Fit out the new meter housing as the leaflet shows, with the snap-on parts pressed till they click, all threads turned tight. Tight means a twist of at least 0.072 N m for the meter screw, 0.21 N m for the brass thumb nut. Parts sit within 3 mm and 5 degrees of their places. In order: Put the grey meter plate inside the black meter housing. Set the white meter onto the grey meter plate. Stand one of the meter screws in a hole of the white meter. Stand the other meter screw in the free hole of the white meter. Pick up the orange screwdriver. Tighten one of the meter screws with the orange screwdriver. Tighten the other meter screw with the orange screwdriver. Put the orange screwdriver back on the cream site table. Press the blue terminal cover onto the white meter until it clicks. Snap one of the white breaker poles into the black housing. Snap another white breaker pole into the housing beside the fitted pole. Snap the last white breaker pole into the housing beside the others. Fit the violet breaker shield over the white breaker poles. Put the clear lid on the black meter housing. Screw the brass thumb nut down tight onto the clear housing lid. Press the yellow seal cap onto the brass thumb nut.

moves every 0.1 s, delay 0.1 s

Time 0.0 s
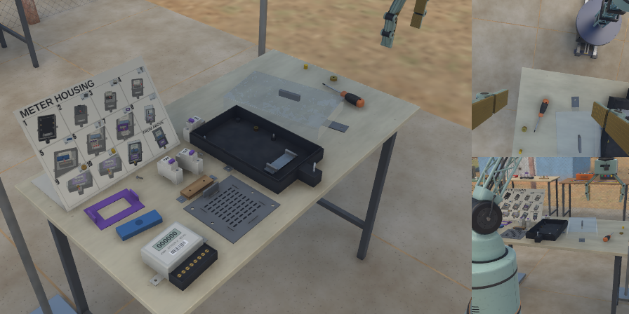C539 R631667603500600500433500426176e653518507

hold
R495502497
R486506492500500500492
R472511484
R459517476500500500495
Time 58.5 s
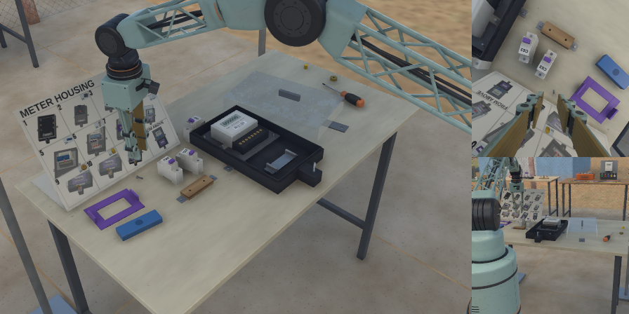C539 R432718525501600500474501403034e534597479

R493532497500493501500
R497532499500498501500
R499526501
R501513501
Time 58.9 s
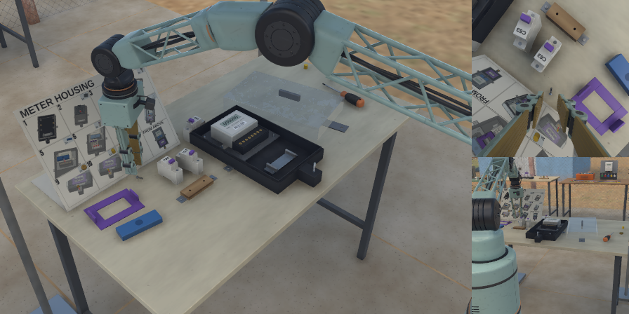C539 R430730524501600500481500402034e531606479

hold
R500499500500500501500
hold
R500501500500500500492
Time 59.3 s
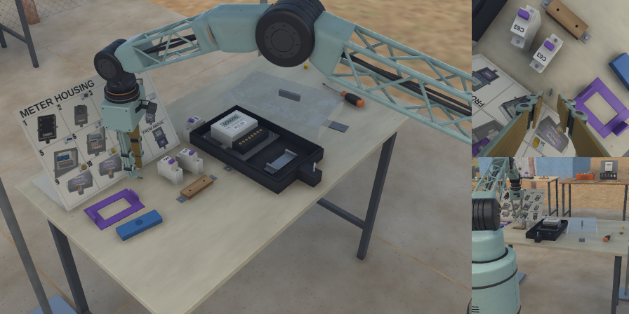C539 R430731525500600500481500402034e531605479

R500500500500502500500
R500501500500503500483
R500502500500504500500
R500502500500504500500
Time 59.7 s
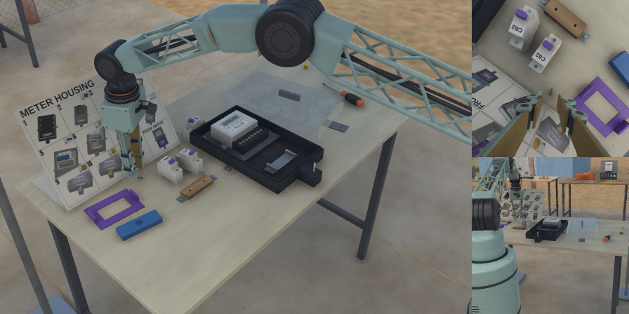C539 R430732525500600500477500403034e531606479

hold
hold
hold
R500501500
R500505500
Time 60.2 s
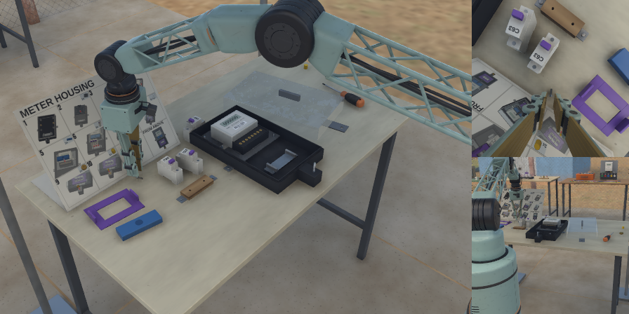C539 R430732525500600500475500403017e531606479

R500510500
R500513500
R500511500
R500507500
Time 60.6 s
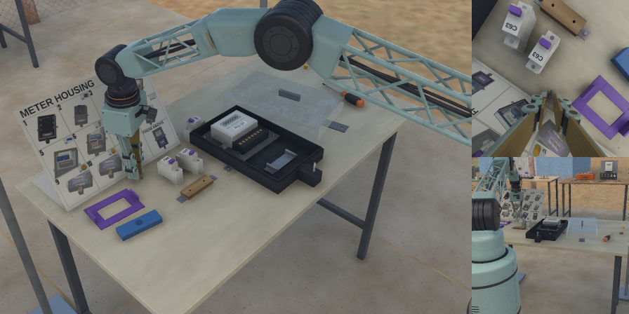C539 R430736525500600500475500403017e530609480

hold
hold
R500500501500500500491
hold
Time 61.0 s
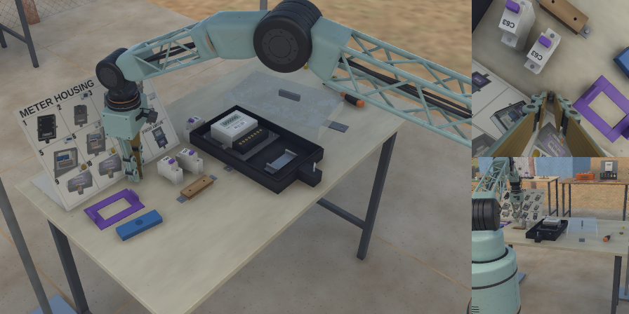C539 R430737525500600500475500403017e530609480

R500500500
hold
hold
hold
R500490500
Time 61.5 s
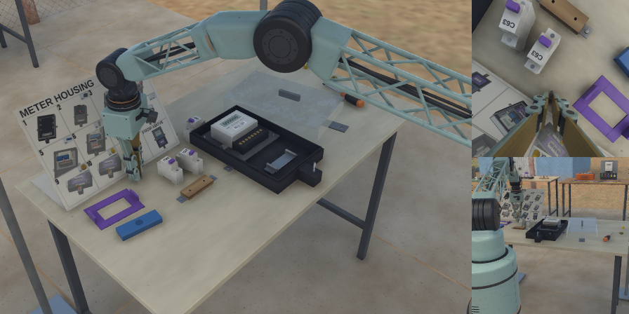C539 R430737525500600500475500403008e530609480

R500478500
R502464500500501500500
R504459501501503500500
R510458501502507500500
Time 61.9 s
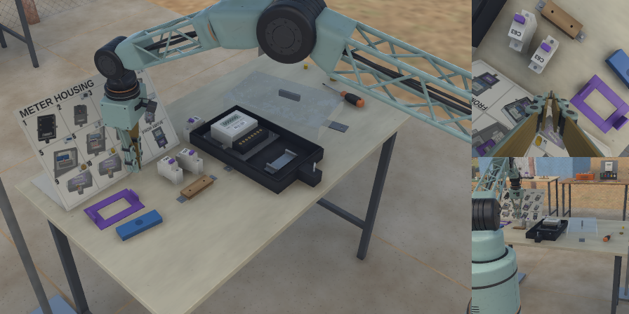C539 R431725525499600501473501404008e533600479

R517462501504511501500
R527473503506518501500
R535484503508523502500
R538494504509526502500
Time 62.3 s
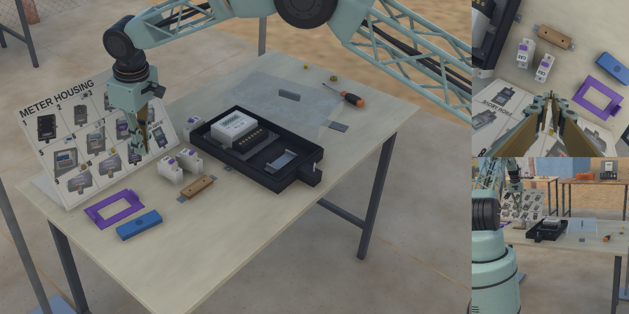C539 R441713526497600509451507413008e541578475

R539496503509526502500
R538499504509526501500
R538500504509525500500
R537500503509525500500
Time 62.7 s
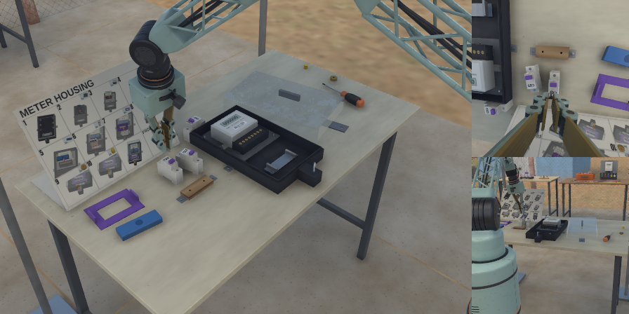C539 R457712527499597523422513439008e548563470

R536500503509525501500
R536500503509525501500
R536500504509525500500
R538500504509526500500
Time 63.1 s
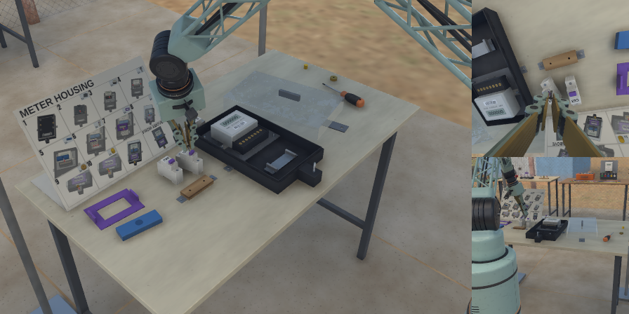C539 R471712528504595532407515468008e551557467

R539501504509527501500
R541500504510528501500
R542501504510529500500
R543501504510530501500
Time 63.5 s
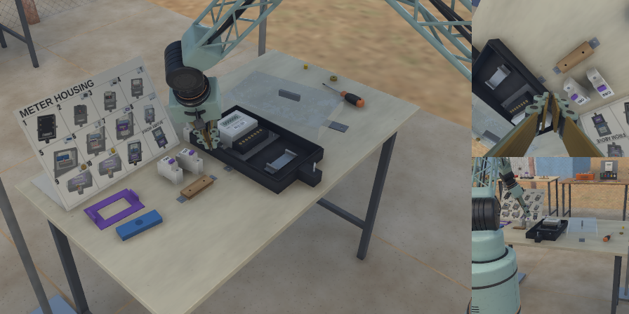C539 R489712530517590541402512513008e553553464

R544500505511531501500
R544501505511530501500
R541504504510528500500
R534511504508523500500
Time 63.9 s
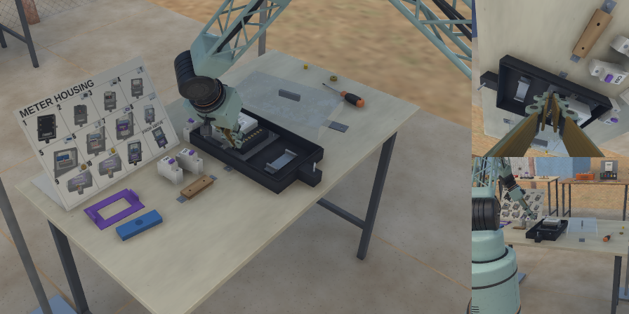C539 R508712531531584544416503553008e554553465

R524517503506518500500
R514525501503511499500
R505528499
R499523498
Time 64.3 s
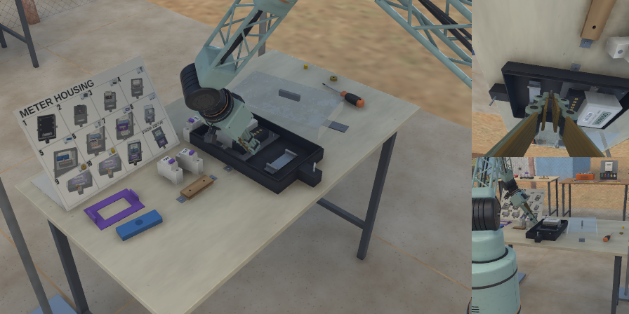C539 R515720532538582542426500567008e551557467

R497514496
R495505495500500501500
R495501495498500503500
R497499497494500506500
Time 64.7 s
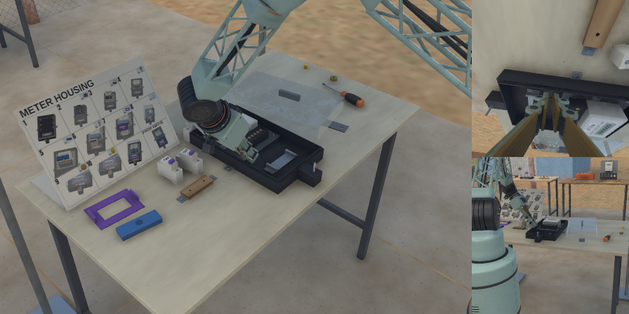C539 R513725530538583542426500568008e548562468

R500498500490500509500
R501497501487500511500
R501496501485500513500
R500496501484500514500
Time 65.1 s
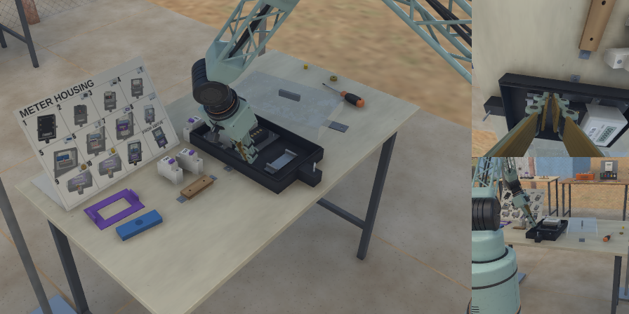C539 R513724530525593528426500567008e557554474

R501497500484500514500
R500498500485500514500
R500498500485501513500
R499498501488501511500
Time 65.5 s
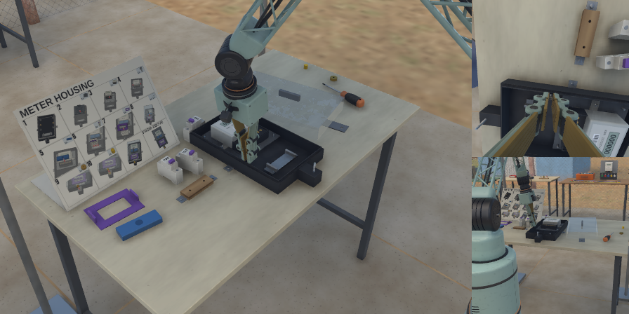C539 R513723530507599509426500568008e569547483

R499499500491500508500
R499500499494500504500
hold
hold
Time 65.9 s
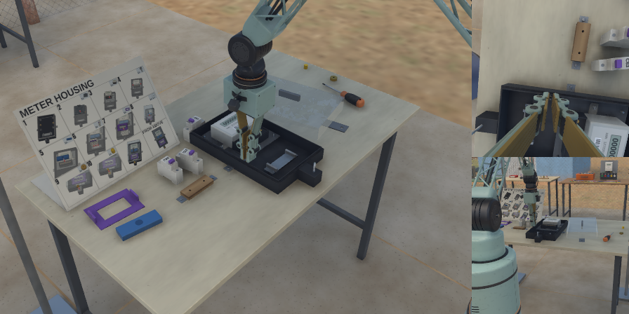C539 R512723530500600500426500568008e572546487

hold
R501492500
R502482503
R503474511
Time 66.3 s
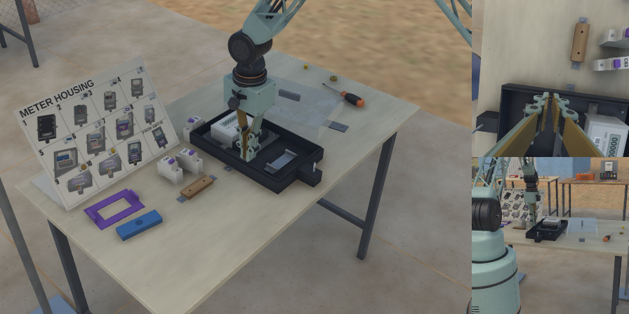C539 R513720530500600500426500568008e574544487

R504474523500500500497
R506484540
R508494555
R509501562
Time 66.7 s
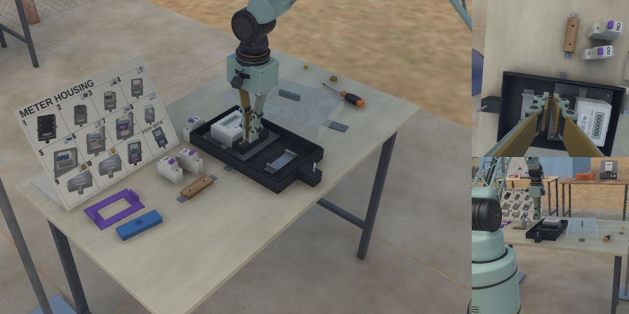C539 R515712546500600500426500568007e579544493

R509501563
R509500563
R510502562
R509508555
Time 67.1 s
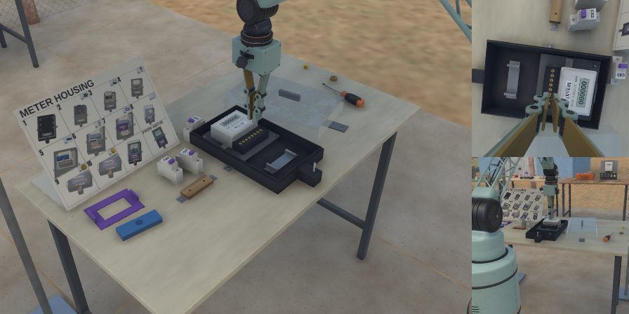C539 R519712571501600498426502568007e583553508

R507515545
R503525527
R502530513
R500529503
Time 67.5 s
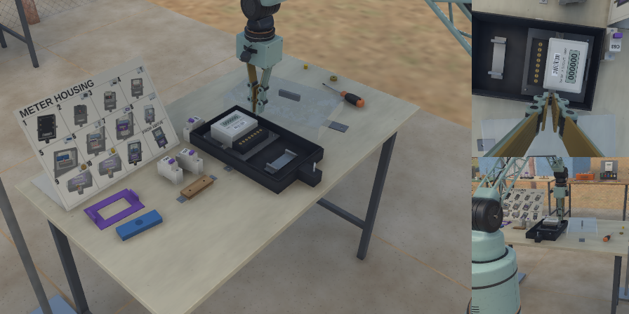C539 R521721584500600498426502568007e583563517

R500524500
R500514499
hold
hold
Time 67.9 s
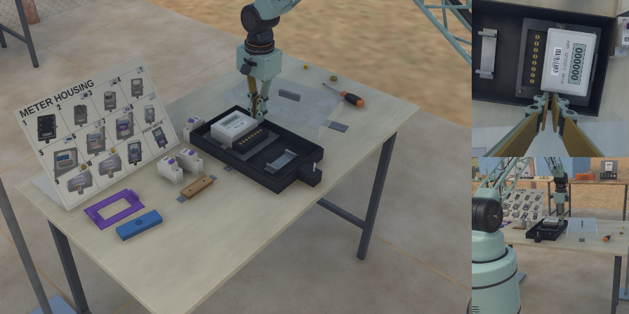C539 R521728585500600499426501568007e581566519

hold
R499503500
R499505500
R500507500
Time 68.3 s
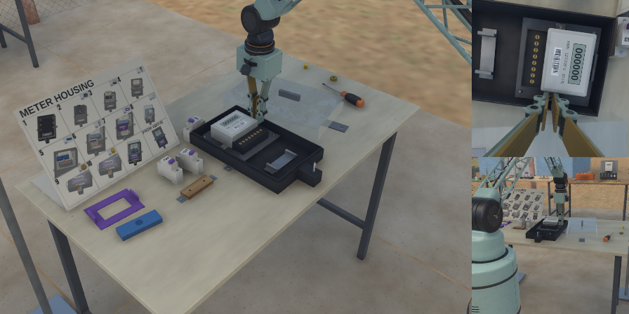C539 R521728584500600500426500568007e581566518

R500507500
R500507500
R500507500
hold
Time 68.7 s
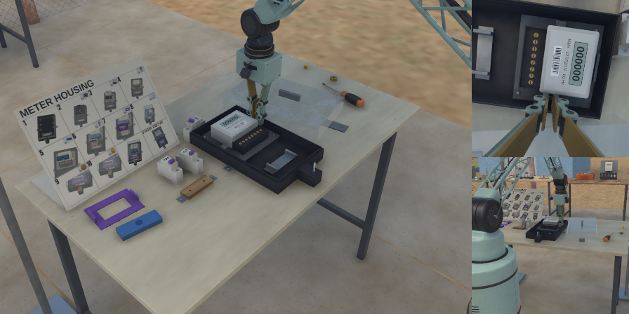C539 R521731584500600500426500568008e580568519

hold
R500501500
R500502500
hold
R500502500500500500509
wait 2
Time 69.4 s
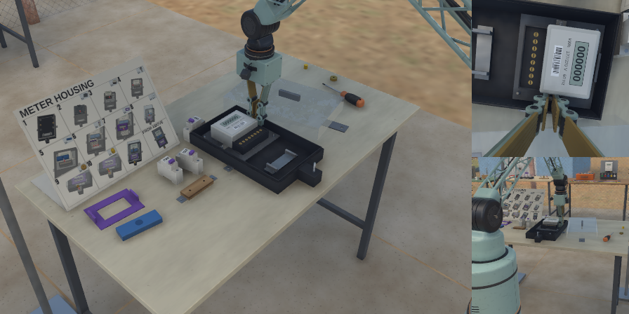C539 R521731584500600500426500568008e580568519

hold
hold
hold
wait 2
R500492500
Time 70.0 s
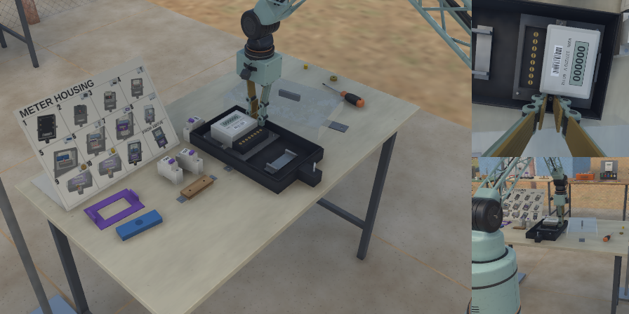C539 R521731585500600500426500568016e580568519

R500480500
R501465500
R502459501499501501503
R510463505495504504500
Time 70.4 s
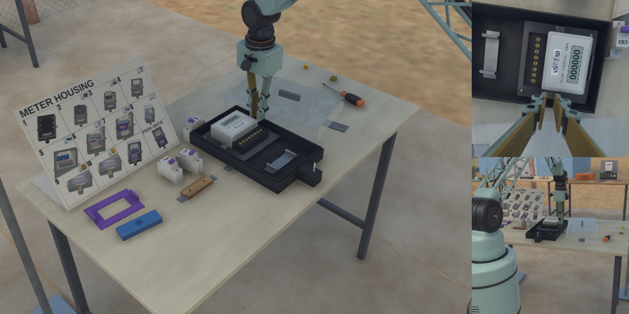C539 R521719585499600500427500568016e583561516

R520473510489509508506
R530487515483513513500
R535496518480516517504
R537500519480518520500
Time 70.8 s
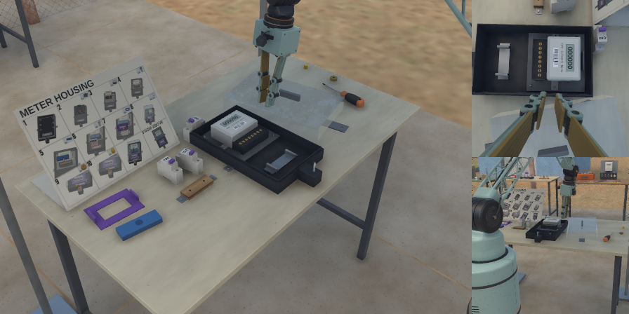C539 R530712589486598486437502577025e594557522

R538500519481519522503
R539500519482520524500
R539501521484521525504
R539500521486522526500
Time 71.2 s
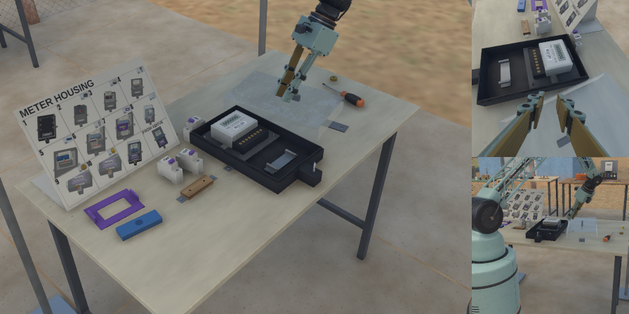C539 R548712597447580471462508592033e623562542

R539499520487523526504
R540500521489525525500
R540501522491526523504
R541500522494528521500
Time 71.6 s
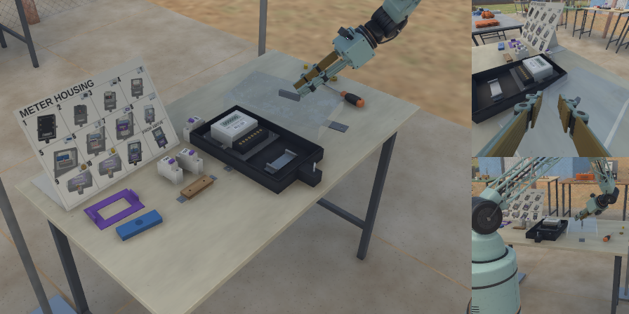C539 R561711605419556482488513598040e641567551

R541501522496530519504
R542500522498531516500
R543500522501531513505
R544501522503531509500
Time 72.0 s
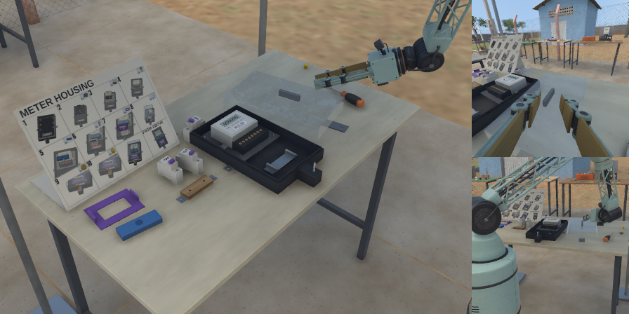C539 R581711615408532524531519593050e662572557

R544501523505531504500
R543502523507530499504
R542502522509529495500
R539505520509527493500
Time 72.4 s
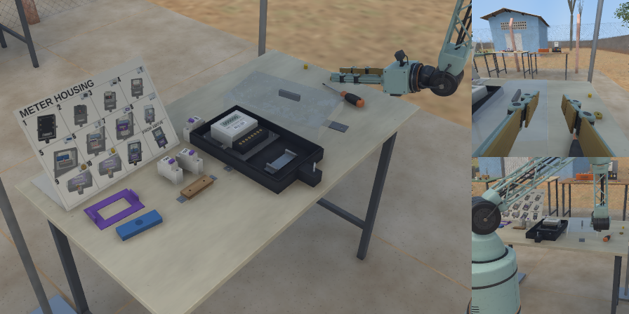C539 R597711623423526558563513577054e664572557

R530513515507521493500
R519521510505514494500
R508525505
R500521501501503499500
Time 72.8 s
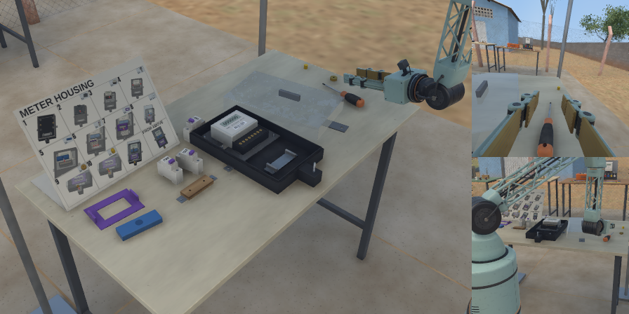C539 R609718629442526578580500559054e658578560

hold
R498503499
hold
R500501500
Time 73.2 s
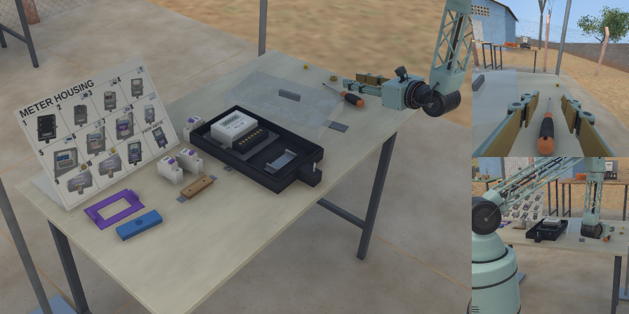C539 R609721629443526578581500559054e657581562

R501502500
R502508500
R502514500500501500500
R501516500
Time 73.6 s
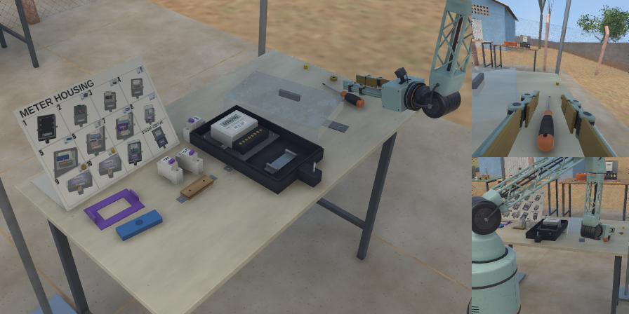C539 R610724629444526579581500558054e657584563

R500516499
R500516499
R500516500
R500516501
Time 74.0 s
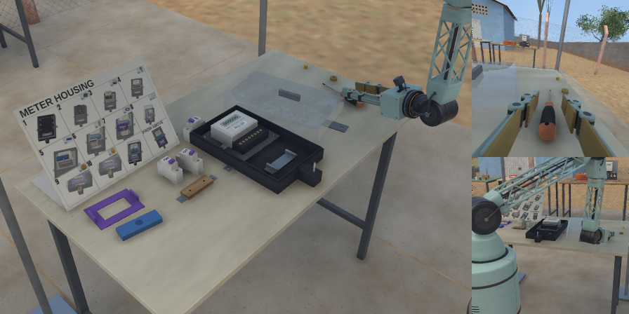C539 R610730629444526579582500558054e656591566

R500517500
R500515500
R500512499
hold
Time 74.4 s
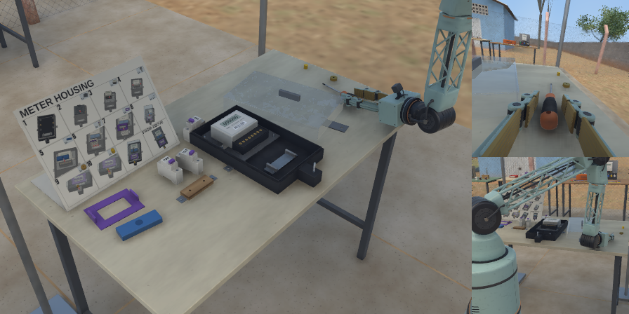C539 R610736629444526579582500558054e656596568

R500501500
hold
R500500500500500500460
R500500500500500500460
R500500500500500500460
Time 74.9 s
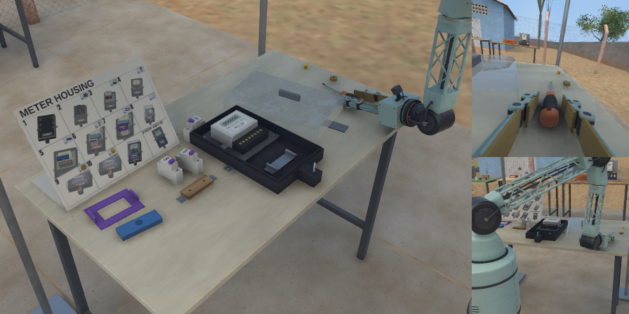C539 R610737629444526579582500558054e656598568

R500500500500500500460
R500500500500500500461
hold
hold
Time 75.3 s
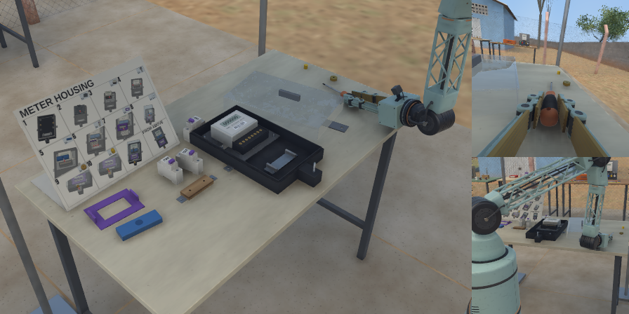C539 R610737629444526579582500558031e656598568

hold
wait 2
R500490500
R500479500
R498467497498498501500
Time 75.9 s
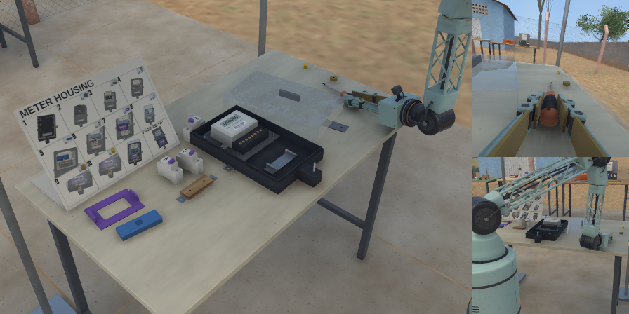C539 R610735629444525579582500558031e656594567

R494462494497494503500
R487465487495487506500
R480473481492480508500
R476479476491475507500
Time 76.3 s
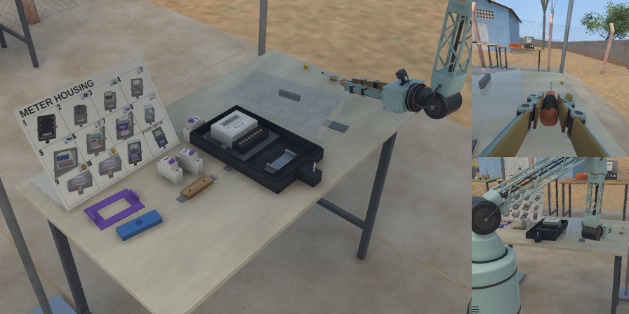C539 R606721625435527571575508566031e662579561

R475481473492471504500
R475483472493469500500
R475484472494469497500
R475484472496469492500
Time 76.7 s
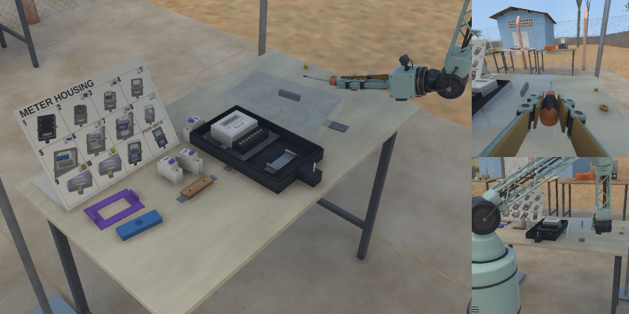C539 R595713614412530537544519588031e670571557

R476484473498469488500
R476484474501470485500
R477485475503472482500
R477485475505474480500
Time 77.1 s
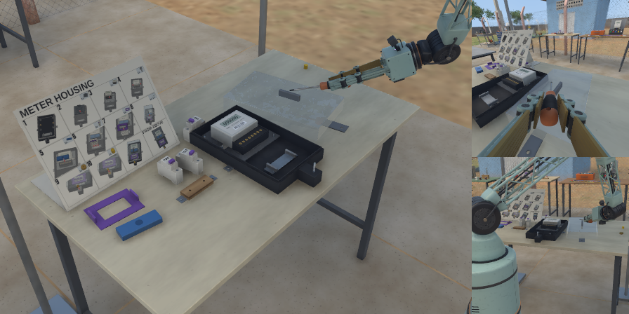C539 R585706603411546498506516599031e662560550

R477485476507475478500
R477486476509475477500
R478486476511476476500
R478486477512478476500
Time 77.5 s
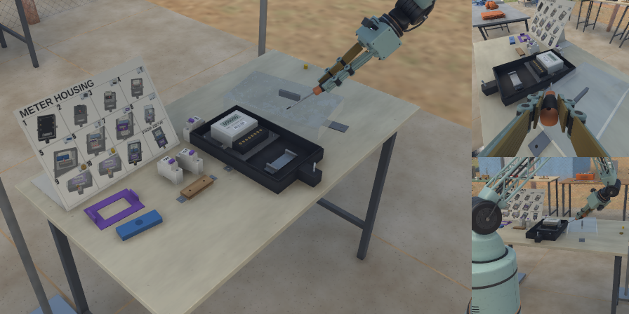C539 R575700592435572476474509596031e644547537

R478485478514479476500
R477485478516479477500
R477485477517479477500
R478486478517480479500
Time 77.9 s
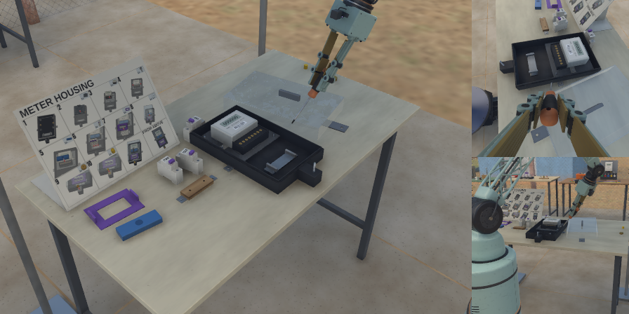C539 R567694583469593478448503586031e625535519

R479487479516482481500
R483491483514485486500
R486498487511488490500
R491509492507493494500
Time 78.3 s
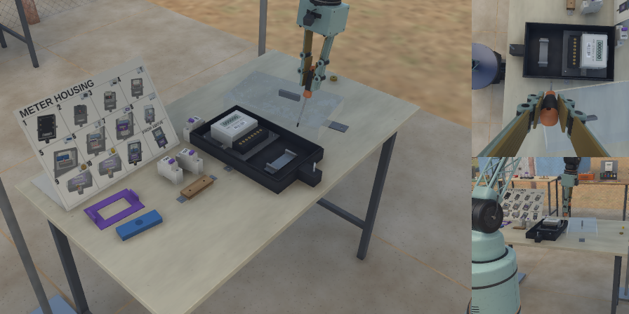C539 R559690575496600496430500571031e612529503

R495517495503497497508
R497518497
R497512496
R495505495
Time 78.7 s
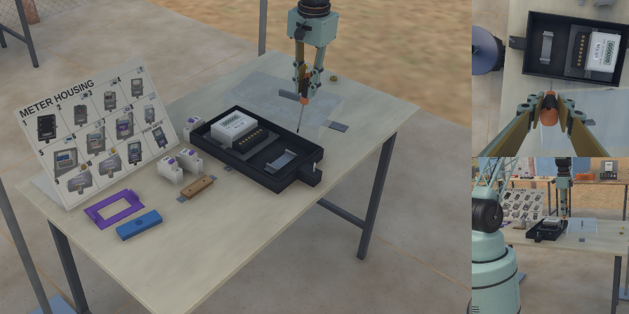C539 R557695573501600500426500568031e608531503

R494502494
R494500493
R494499493
R494500493
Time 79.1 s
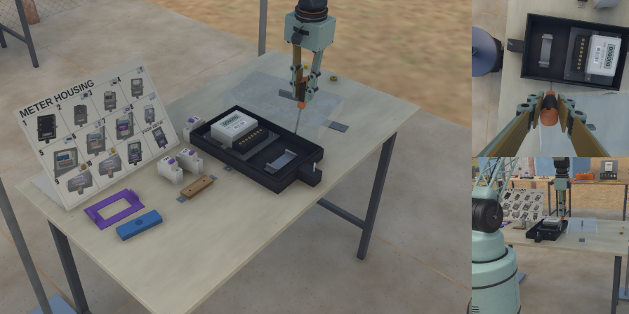C539 R554697571500600500426500568032e607531502

R494500493
R494500493
R495499494499500501500
R497499496
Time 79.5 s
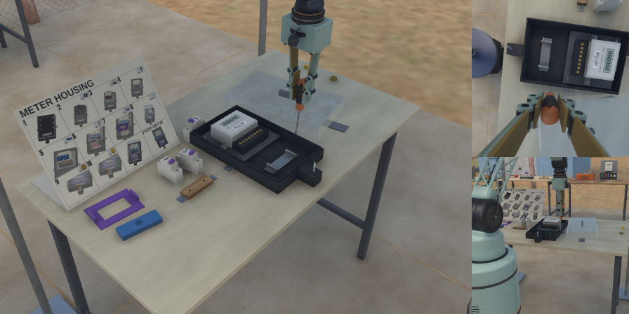C539 R552697568500600501426500568032e605531501

R499500498499500501490
hold
R500500500
hold
